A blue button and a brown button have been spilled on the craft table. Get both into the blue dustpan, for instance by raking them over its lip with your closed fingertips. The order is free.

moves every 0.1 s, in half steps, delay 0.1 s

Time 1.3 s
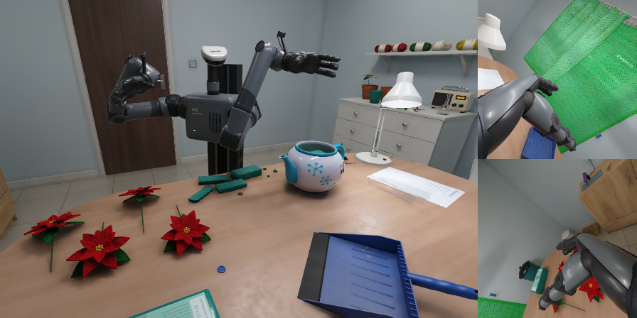C523 R410528461556516419418526449096t517487622i529606624m506607625r482607621e346566553 L560501448497510401400496503096t517513622i529394624m506393625r482393621e495572475

hold
Lm500502500
Lm500519499r501511502
Lm500544486r504542495
Li500501500m500555464r505563468
Lm500542457r504552450
Lr501525456
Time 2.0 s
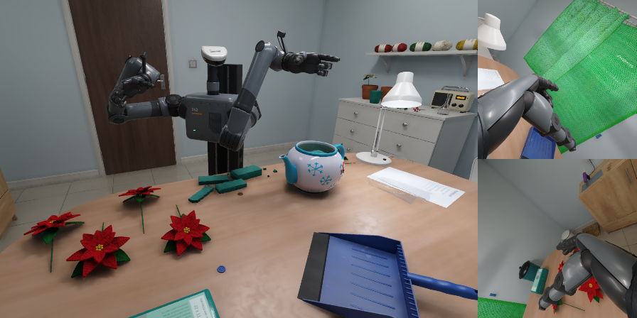C523 R410528461556516419418526449096t517487622i529606624m506607625r482607621e346566553 L560501448497510401400496503076t517513622i529395624m506446601r487448604e495572475

Lm500505486
Lm500502493r500501493
Li500501501m500500495r500499495
L493502490503504493500t500494502i499511502
L484506472511510483500t500489502i498517500
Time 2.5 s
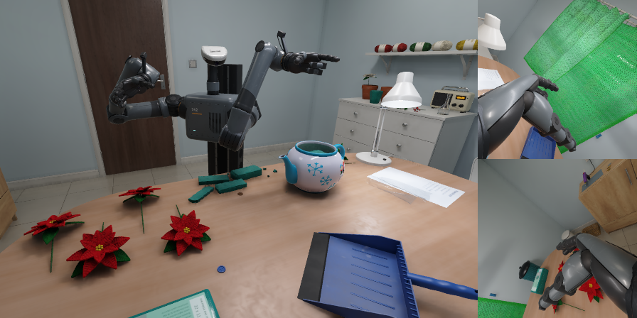C523 R410528461556516419418526449096t517487622i529606624m506607625r482607621e346566553 L560501448497511401400497503070t517513622i529396624m506456576r487460568e495572475

R500500500 L473512451515512476500t500488502i499514499
L463516433514514474500t500489499i499510492
L454520420514514474500t500491494i499510486
L451524415515514476500t500490490i499510486
L449528412515514476500t500488485i499510491e514542510
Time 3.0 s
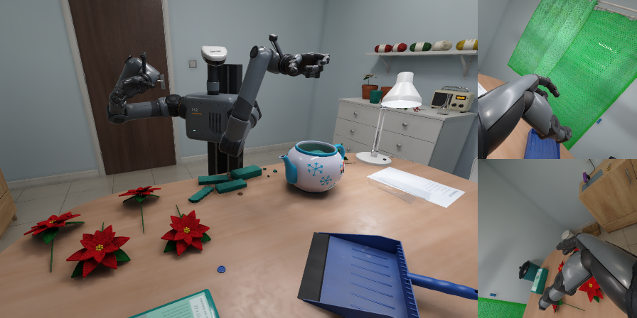C523 R410528461556516419418526449096t517487622i529606624m506607625r482607621e346566553 L551506432489525404403518516040t517495621i527420614m506456575r487460567e494579477

L447530413513514477500t500489488i499510497e532546508
L449534412514514474500t500490493i499505500e529540507
L447536413514516474500t500492498i500502500e513528508
L446536414513516477500t500494499i499507498m500500499r500500498e507520507
L447540415513514477500t500499500i500502500m500501500r500500499
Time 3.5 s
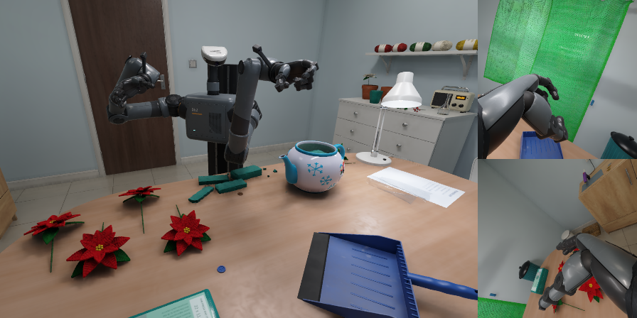C523 R410528461556516419418526449096t517487622i529606624m506607625r482607621e346566553 L536515408485542411412536532020t517479608i526429609m506456575r487460567e499588479

L448542417514514474500t500498500m500500501
L448546417514514474500t500499500i500502500m500500499
L449548419513514477500t501490497i499510496m500500497r500500498
L448550421514514474500t500498499i500501499m500500499r500500501
L448552421514514474500t500501500i501496501m500500501
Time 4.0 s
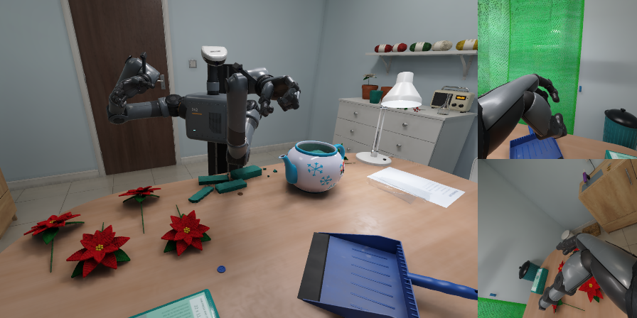C523 R410528461556516419418526449096t517487622i529606624m506607625r482607621e346566553 L522528385485558420428549548009t518473606i525438607m506456573r487460565e501591480

L449556423513514477500
L449560426513514477500
L448560429514516474500t500501501
L448564429514516474500
L450566432512514475500
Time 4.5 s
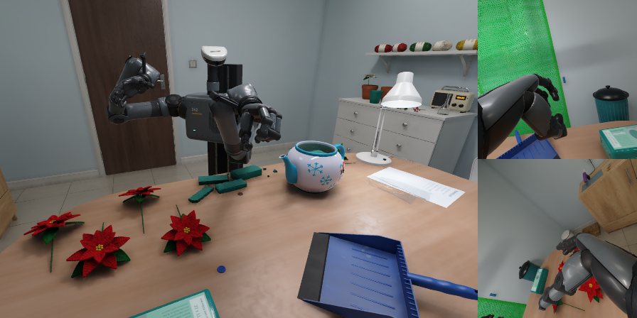C523 R410528461556516419418526449096t517487622i529606624m506607625r482607621e346566553 L508544365491571430448556564015t517476607i526432609m506456575r487460567e502588478

L452568434513514477500
L452570434513514477500
L454568441512514475500
L458566447514514474500
L464556457514516474500
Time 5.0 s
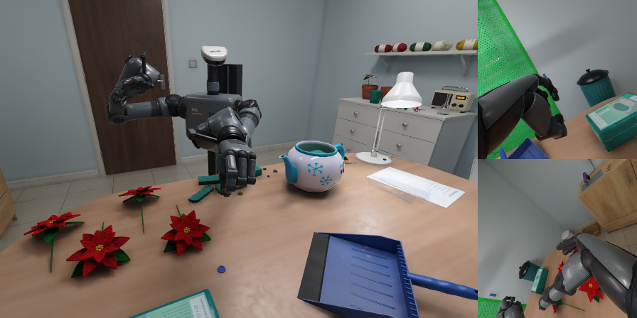C523 R410528461556516419418526449096t517487622i529606624m506607625r482607621e346566553 L496564348501581442470556577015t517476608i526432609m506456575r487460567e501579475

L471542467512516475500
L482526480510510482500
hold
hold
hold
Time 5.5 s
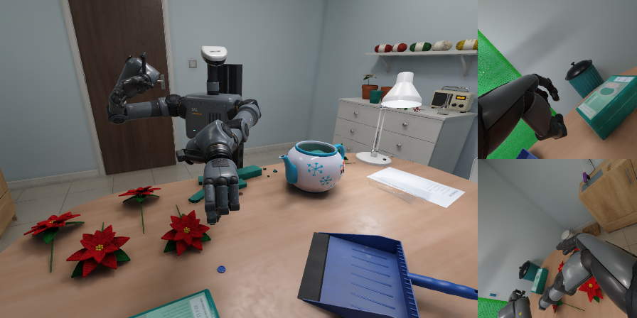C523 R410528461556516419418526449096t517487622i529606624m506607625r482607621e346566553 L491573342509585449486552584015t517476608i526432609m506456575r487460567e498565473

hold
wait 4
L497498499
L497496499500502500500
L496490501
L490486499498502501500
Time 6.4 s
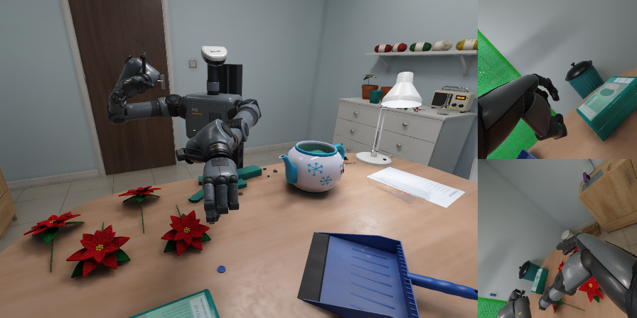C523 R410528461556516419418526449096t517487622i529606624m506607625r482607621e346566553 L491572342509585448486552584015t517476608i526432609m506456575r487460567e498565473

L483478499497504502500e505494497
L478474500496506501500
L474470500496508501500
L465466501495510503500e501492502
L462464504495512503500e507494496
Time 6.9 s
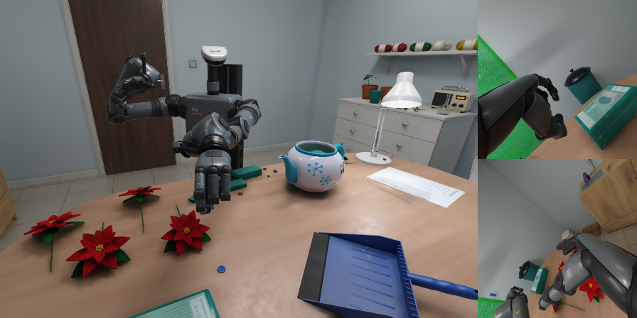C523 R411528461556516419418526449096t517487622i529606624m506607625r482607621e346566553 L486566342506584446489555583015t517476608i526432609m506456575r487460567e498562473

L458466506497512502500e506492498
L454468506498514501500e505484497
L449476507500514500500e507482500
L449484510500514500500e506484498
L450494511503516501500e508490497
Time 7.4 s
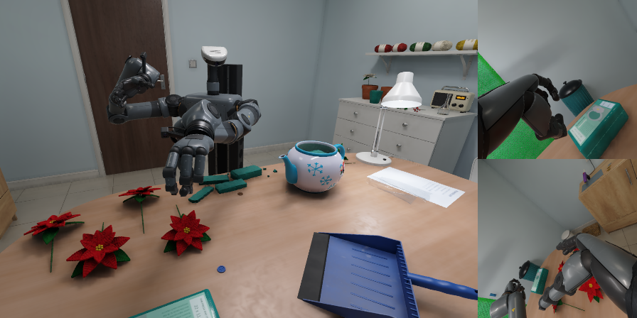C523 R410528461556516419418526449096t517487622i529606624m506607625r482607621e346567552 L474558343498582443498557582015t517476608i526432609m506456575r487460567e499559472

L449502514506516498500e513484498
L458520513509514496500e512486497
Re501502497 L463528513511514498500e511484498
L474540515515510497500e512488500
L484550515518508498500e514488500
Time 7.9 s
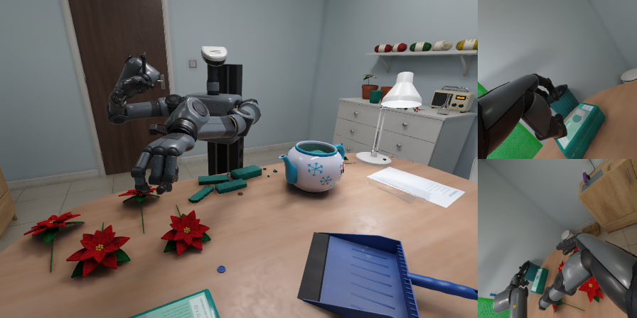C523 R410528461556516419418526449096t517487622i529606624m506607625r482607621e346566553 L461561346493586449510552585015t517476608i526432609m506456575r487460567e502556472

Re498502501 L497560514519506497500e516486499
L510568512521504496500e517488501
L522570512521500496500e519486500
L533572514522496497500e519486497
L548572514522492497500e519488497
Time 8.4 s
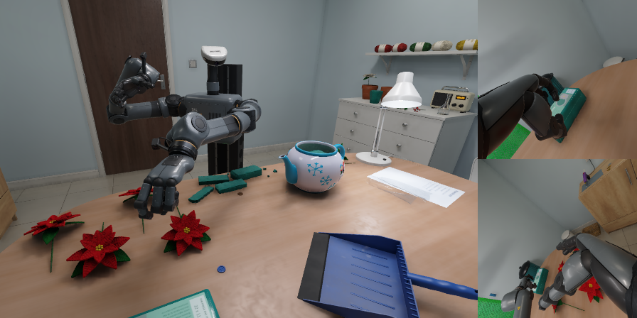C523 R410528461556516419418526449096t517487622i529606624m506607625r482607621e346566553 L461578350494593465516536592015t517476608i526432609m506456575r487460567e506552471

L555568514522492497500e517490496
L561564513522490497500e513490501
L562560514519488497500e517490501
L562552514518488498500e512490500
L561546513516488499500e511494502
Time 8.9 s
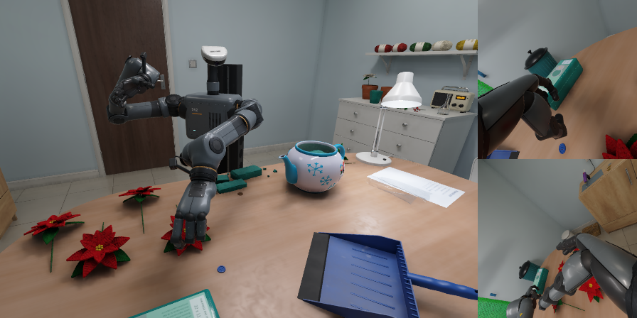C523 R410528461556516419418526449096t517487622i529606624m506607625r482607621e346566553 L476596354499599483508517598015t517476608i526432609m506456575r487460567e511550471

L558538512513488498500e513494501
L551532512512490500500e514494503
L540524510509490499500e507496503
L530516506506492498500e504498502
L519510504e504498499
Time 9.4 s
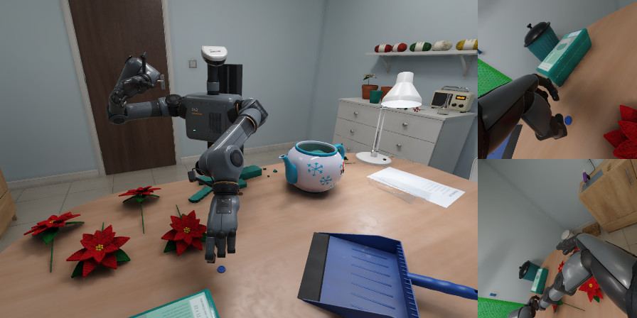C523 R411528461556516419418526449096t517487622i529606624m506607625r482607621e346566553 L491607358500600495498505600015t517476608i526432609m506456575r487460567e514548471

L511504502503498501500e501498502
Le498500501
L498500501500500500500
hold
hold
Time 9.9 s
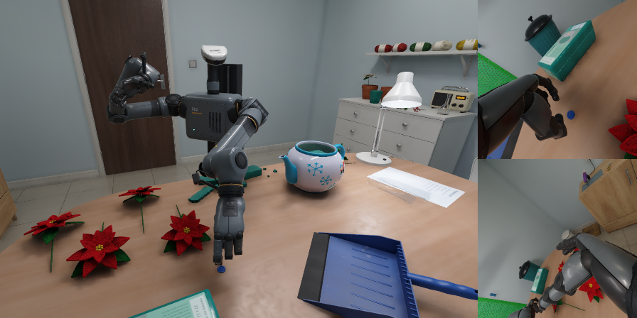C523 R410528461556516419418526449096t517487622i529606624m506607625r482607621e346566553 L493608358500600497496503600015t517476608i526432609m506456575r487460567e515548471

L497510507
L492524513
L489534512
L492538505
L498536501
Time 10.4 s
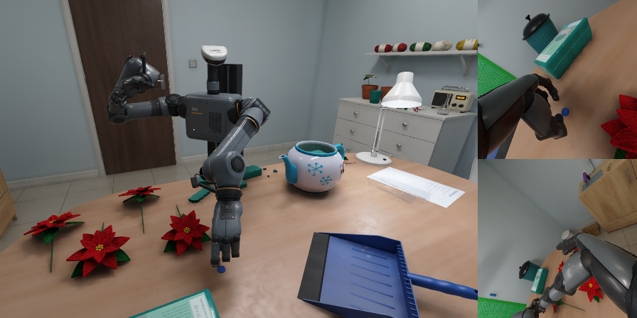C523 R410528461556516419418526449096t517487622i529606624m506607625r482607621e346566553 L492612360500600497496503600015t517476608i526432609m506456575r487460567e516547472

L501526497
L501512497
hold
hold
L501500502
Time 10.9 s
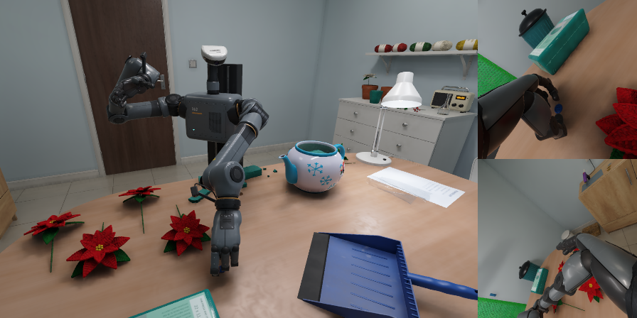C523 R410528461556516419418526449096t517487622i529606624m506607625r482607621e346566553 L491618360500600497496503600015t517476608i526432609m506456575r487460567e515551471

hold
hold
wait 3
L502500499
hold
hold
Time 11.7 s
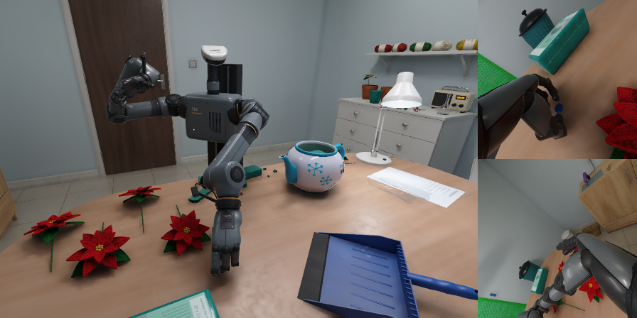C523 R410528461556516419418526449096t517487622i529606624m506607625r482607621e346566553 L492618360500600497496503600015t517476608i526432609m506456575r487460567e515551471

hold
L502502499
L502506496
L502508496
L502510496
L502510496
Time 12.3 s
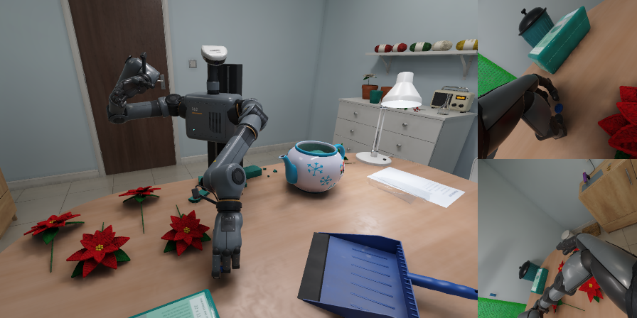C523 R410528461556516419418526449096t517487622i529606624m506607625r482607621e346566553 L492620359500600497496503600015t517476608i526432609m506456575r487460567e514553471

L504508495
L505508497
L505510497
L500500500
L498500501
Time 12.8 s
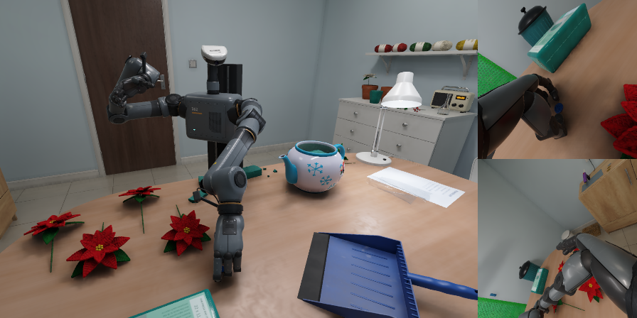C523 R410528462556516419418526449096t517487622i529606624m506607625r482607621e346566553 L493621358500600497496503600015t518476607i526432609m506456575r487460567e512556471

hold
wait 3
Lt500497500i500503500
Lt500495500i500504500
L498498501i500504500
Li500505500
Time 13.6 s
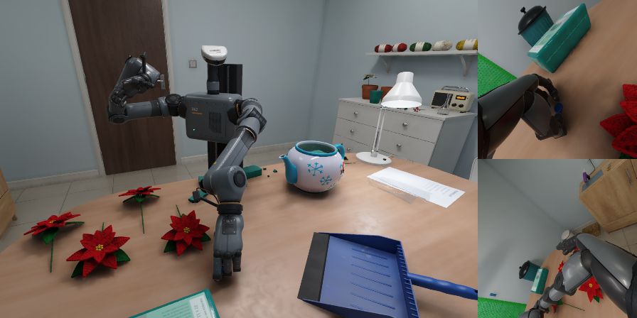C523 R410528461556516419418526449096t517487622i529606624m506607625r482607621e346566553 L493621359500600497496503600012t518474607i526434609m506456575r487460567e513555471

L500498500i500504500
Lt500499500i500504500
L502496499t500502500i500500501
Lt500500499i500502499m500500499r500500499
Lt500497498i500504498m500500497r500500497
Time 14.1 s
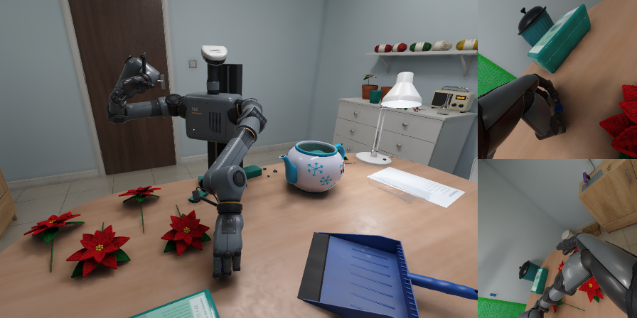C523 R410528461556516419418526449096t517487622i529606624m506607625r482607621e346566553 L493620359500600497496503600007t518471608i525439609m506456575r487460567e513555471

Lt500496499
Lt500499501i500502501m500500501r500500501
Lt500497501i500503501
Lt500497501i500503501
Lt500496500i500505500m500500501
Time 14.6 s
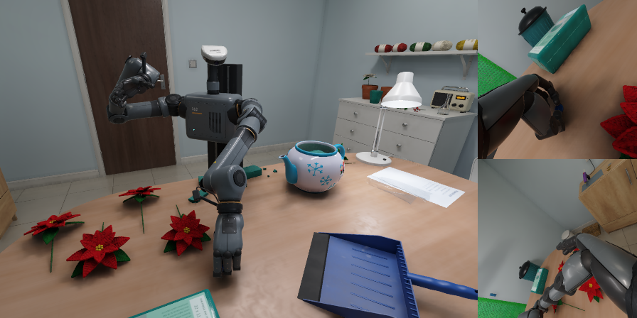C523 R410528461556516419418526449096t517487622i529606624m506607625r482607621e346566553 L493620358500600497496503600002t518469607i525443609m506456574r487460566e513555471

Lt500496500i500505500
Lt500496500
hold
Lt500502500i501493500
L499496506502500499500t499509501i501488500
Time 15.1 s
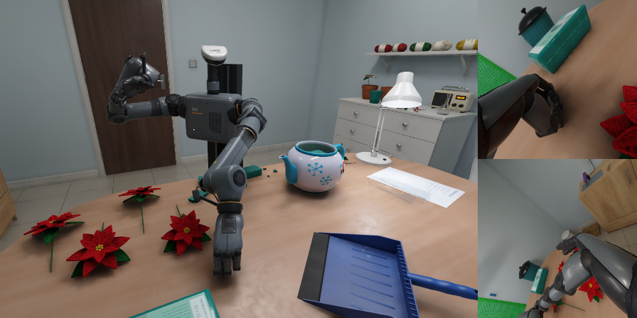C523 R410528461556516419418526449096t517487622i529606624m506607625r482607621e346566553 L493620359500600497496503600000t518463607i524449609m506456575r487460567e513555471

L498492511503500501500t499517500i501484500
L498492508t499515501
Lt500506500
hold
Lt501498500
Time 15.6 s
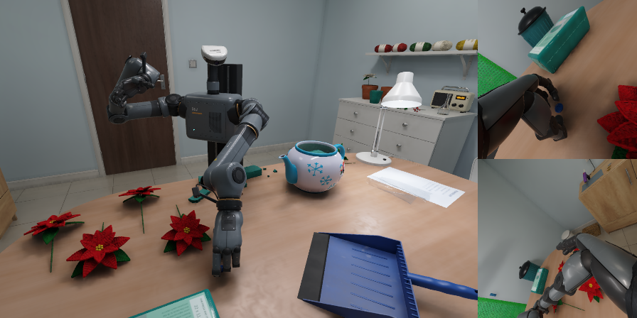C523 R410528461556516419418526449096t517487622i529606624m506607625r482607621e346566553 L492619360500600498496502600018t517478608i526432609m506456575r487460567e515552471

hold
Lt500499500
hold
Le490494499
Le481488500
L498498501e477488498
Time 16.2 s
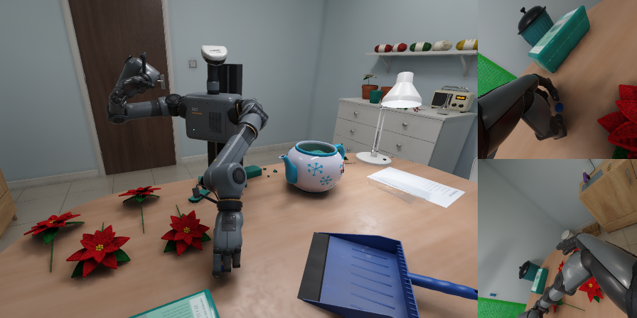C523 R411528461556516419418526449096t517487622i529606624m506607625r482607621e346566553 L492619360500600498496502600015t517476608i526432609m506456575r487460567e513551471

Le478490500
Le477492501
hold
L501502497
L503504493
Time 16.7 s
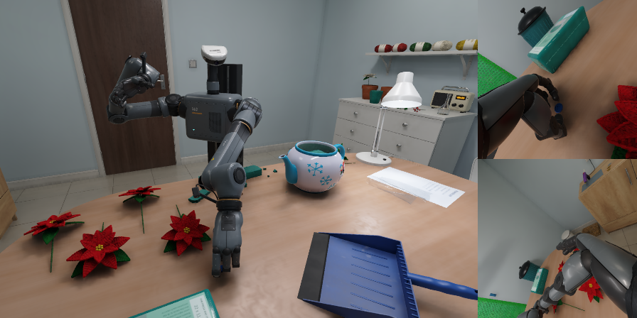C523 R410528461556516419418526449096t517487622i529606624m506607625r482607621e346566553 L492619360500600498496502600015t517476608i526432609m506456575r487460567e509550471

L503508493
L504508495
L502508496
L504508495
L500500500
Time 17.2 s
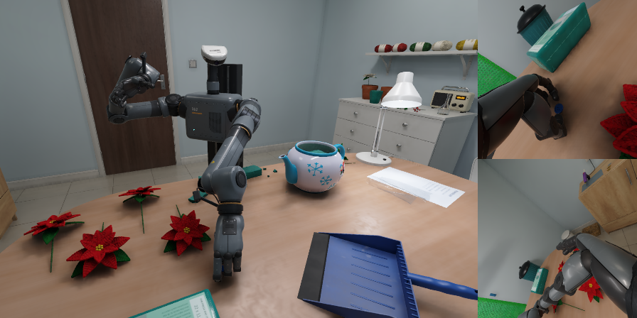C523 R410528461556516419418526449096t517487622i529606624m506607625r482607621e346566553 L493621358500600498496502600015t517476608i526432609m506456575r487460567e508555471

hold
hold
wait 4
Lt500495500i499505500
hold
Lt500496500
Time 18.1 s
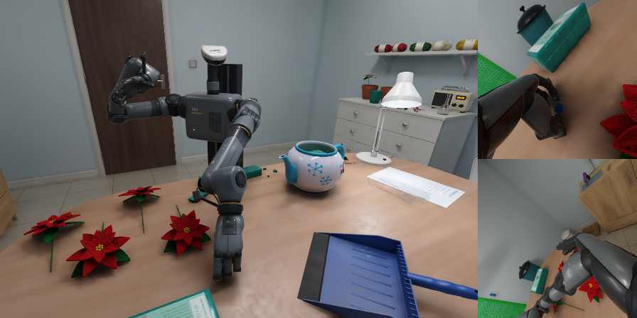C523 R410528461556516419418526449096t517487622i529606624m506607625r482607621e346566553 L493621359500600498496502600012t517474608i526434609m506456575r487460567e508555471

Lt500498500i499505500
hold
Lt500498500i499505500
Lt500501499i500501499
L501502502t501498498i500502498m500500498r500500498
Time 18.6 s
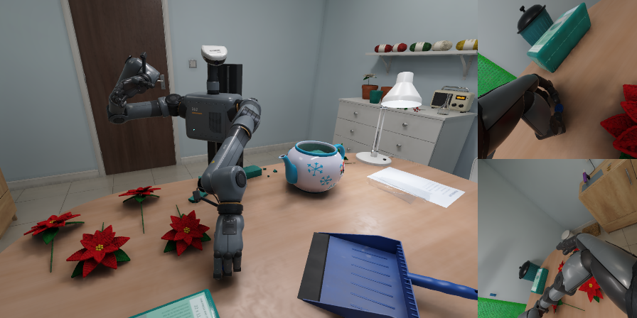C523 R410528461556516419418526449096t517487622i529606624m506607625r482607621e346566553 L493621359500600498496502600007t517471608i525439610m506456575r487460567e508555471

Li500502498m500500497r500500497
Lt501496499i500504499
Lm500500497r500500497
Lm500500497r500500497
Lt500497499m500500497
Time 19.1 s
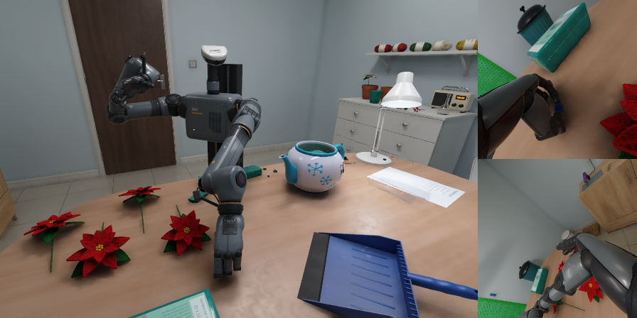C523 R410528461556516419418526449096t517487622i529606624m506607625r482607621e346566553 L493621359500600498496502600007t517471607i525439609m506456570r487459562e508554471

L502496499m500500497r500500497
L502484499
L507464500494496499500m500500497r500499498e524456501
L513448501486492497500e540424510
L530438506477490498500e553408515
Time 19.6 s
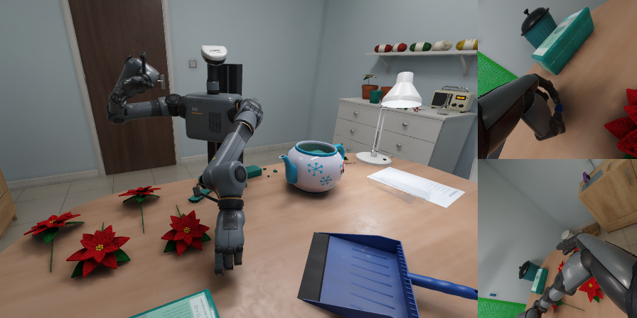C523 R410528461556516419418526449096t517487622i529606624m506607625r482607621e346566553 L494616358501600495494505600007t517471607i525440609m506456567r487459559e510550471

L547434510472488497500e564410525
L562440514472486497500t501496499i500505498m500499499r500499499e581432528
L569450514470486498500e597464527
L576460514469486496500e607496528
L581466514469484496500e606518531
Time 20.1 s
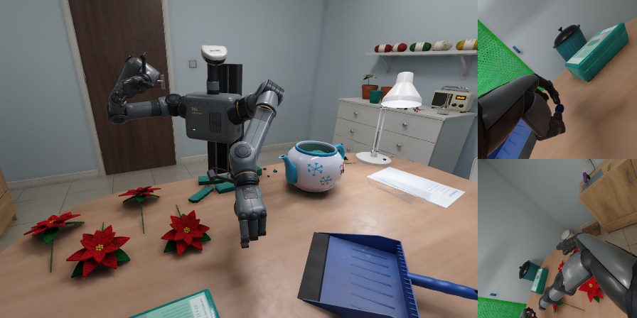C523 R410528461556516419418526449096t517487622i529606624m506607625r482607621e346566553 L509600361506595470483531594007t517471608i525440609m506455565r487458558e529531477

L588474514471482495500e596534530
L594480512471482493500e584542529
L600486511476480492500e565536526
L603492511481480493500e553528525
L604500513489480495500e541522523
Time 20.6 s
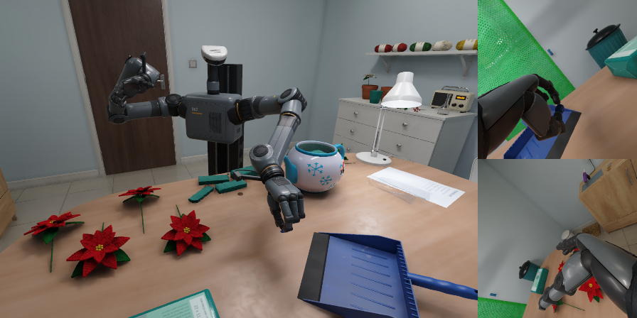C523 R410528461556516419418526449096t517487622i529606624m506607625r482607621e346566553 L533594364518584449471554579007t517471608i525440609m506455565r487458558e553538485

L604508513496480498500e530512521
L603514511504480502500
L600522511511480505500
L596530511518480510500
L588540509523482513500
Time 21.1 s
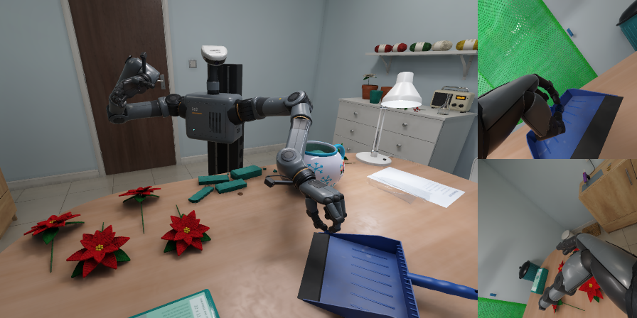C523 R410528461556516419418526449096t517487622i529606624m506607625r482607621e346566553 L563599368526587458454549574007t517471608i525440609m506455565r487458558e561542490

L575548508524484515500
L562558507525486517500
L548560504525486517500
L530556502523486516500e461520466
L514546500516490513500
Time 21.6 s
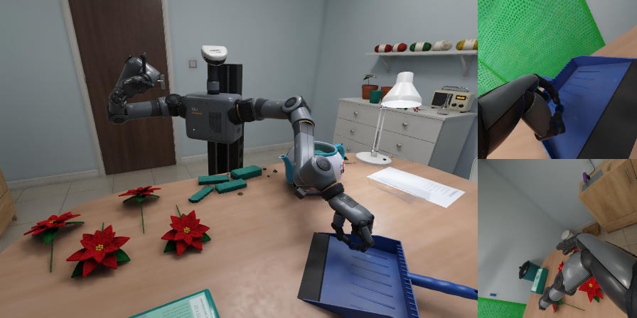C523 R411528461556516419418526449096t517487622i529606624m506607625r482607621e346566553 L578613370516597480440526576007t517471608i525440609m506455565r487458558e558546487

L506534501
L502522503503498501500
L500508500
L500504500
hold
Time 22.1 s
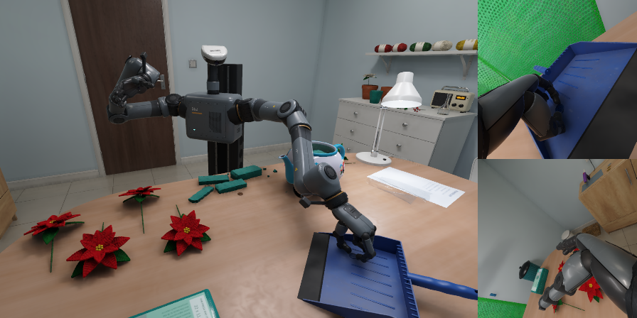C523 R410528461556516419418526449096t517487622i529606624m506607625r482607621e346566553 L579619370513598486436519575007t517471608i525440610m506455565r487458558e553549483

hold
Lt500498500i500502499
L500502500t500501500i500499500
L500500500
L502500499500500500500t500502500i500498500
L500488500t500503500i500497500
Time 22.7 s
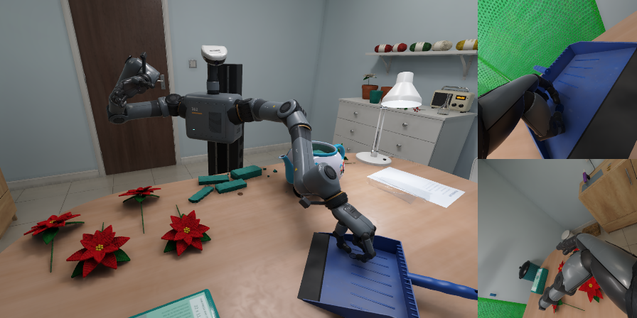C523 R410528461556516419418526449096t517487622i529606624m506607625r482607621e346566553 L579619370513598486436519575008t517471607i525439610m506455565r487458558e553549483

L497474502t500505501i500496500
L488456508494502494500t500505500i501493499m500501504r500501503
L476444514485504488500t500502500m500500506r500502506
L454440518479506483500i500497500m500500506r500502506e544472541
L431440522476508482500i500499500m500500506r500501505
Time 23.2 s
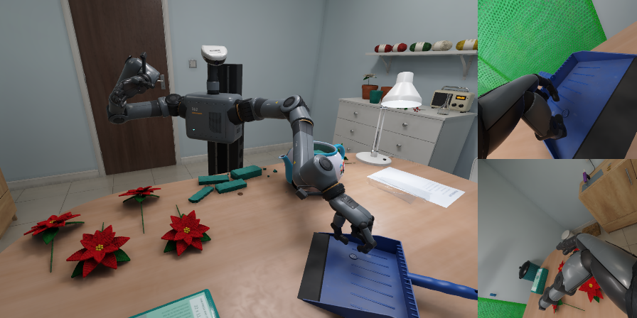C523 R410528461556516419418526449096t517487622i529606624m506607625r482607621e346566553 L576609372518596479439528574016t517476607i526431609m506456569r487459562e560543489

L413446524482512488500r500500503
L403456528492514496500
L400466530499514498500m500500501r500500501
L399474533503516501500m500500501
L401478539503520501500e507482514
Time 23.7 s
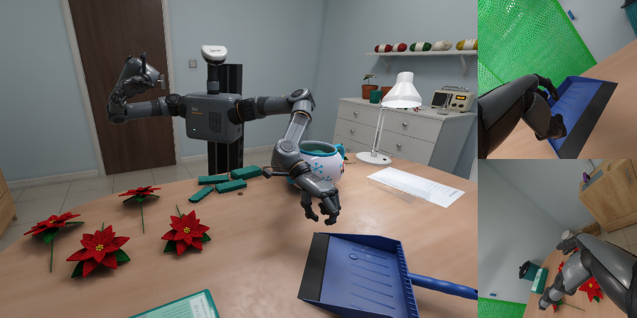C523 R410528461556516419418526449096t517487622i529606624m506607625r482607621e346566553 L555598378523591466449541576016t517476607i526431609m506456574r487460566e564539494

L404484547501522502500e509484518
L409488558500524500500e515490523
L414494566502526499500e520494527
L424500574503530501500
L431504581501534502500
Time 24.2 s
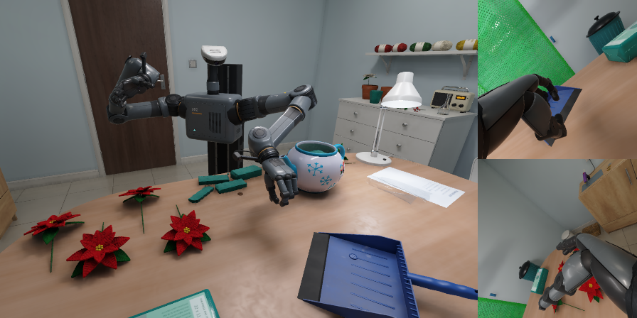C523 R410528461556516419418526449096t517487622i529606624m506607625r482607621e346566553 L529593391516591463466541585016t517476607i526431609m506456575r487460566e568536500

L443508585506534501500
L456510582511532502500
L466512575518532502500
L475514571523532502500
L480516568524530501500
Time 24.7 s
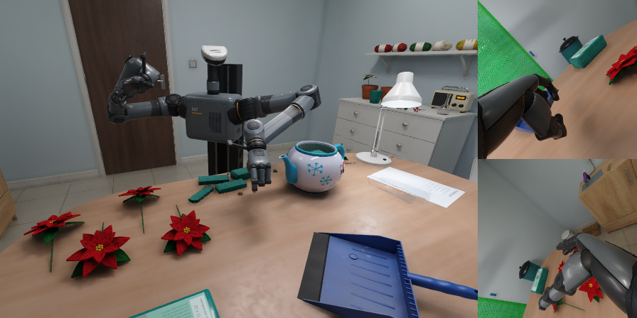C523 R410528461556516419418526449096t517487622i529606624m506607625r482607621e346566553 L514595413503594466492534594016t517476607i526431609m506456575r487460566e576537512

L484516563524528501500
L486518559525528498500
L486520559525530498500
L487524561524530496500
L489526563521530496500
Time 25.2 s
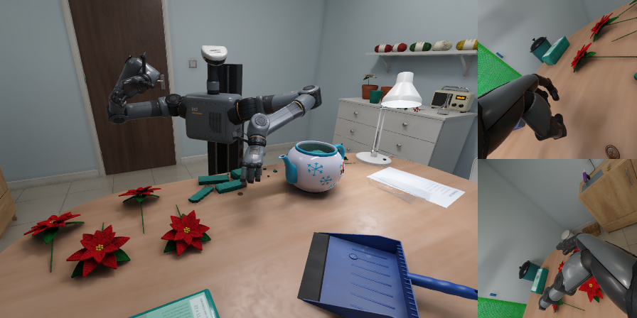C523 R410528461556516419418526449096t517487622i529606624m506607625r482607621e346566553 L510600431498599487519513597016t517476607i526431609m506456575r487460566e581538522

L491530559516530495500
L493532550509528496500e510514522
L494534545506526498500e509528521
L490538540504530499500e513538520
L490546535502534499500e510538515
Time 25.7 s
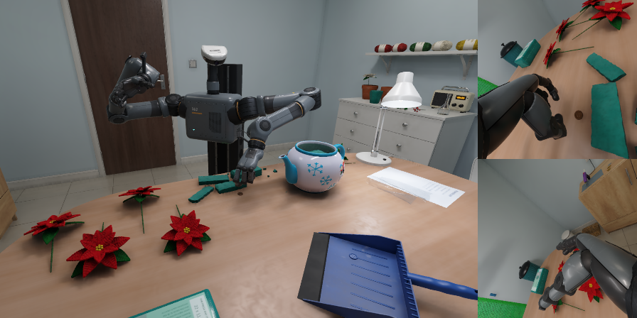C523 R410528461556516419418526449096t517487622i529606624m506607625r482607621e346566553 L507608446500600499545501590016t517476607i526431609m506456575r487460566e583541529

L489544524500534500500e502516503
L495540515500528500500e497494495
L499524506501518502500
hold
L501500502500500500500
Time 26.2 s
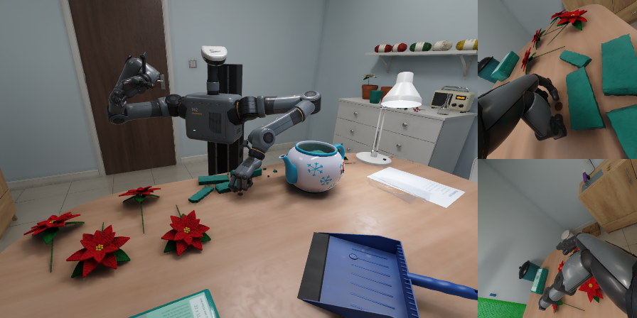C523 R410528461556516419418526449096t517487622i529606624m506607625r482607621e346566553 L505618452500600500566500575016t517476607i526431609m506456575r487460566e584545530

hold
hold
hold
hold
L499500498
L498502497
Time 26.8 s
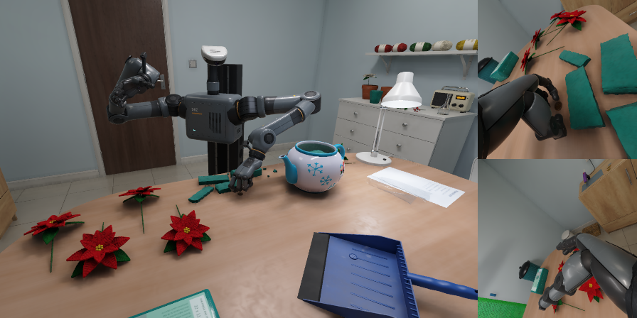C523 R410528461556516419418526449096t517487622i529606624m506607625r482607621e346566553 L505618452500600500566500575016t517476607i526431609m506456575r487460566e584545530

L497504495
L497504495e493486486
L497504495
L497506495
L498506494
